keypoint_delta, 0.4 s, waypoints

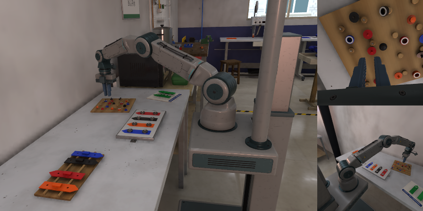R -315 427 1329, 0 100 0, 94 0 -33, 14. Base. Camera 499, -1 36 93, 100 3 0

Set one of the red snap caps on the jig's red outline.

R504546500499501501499501501
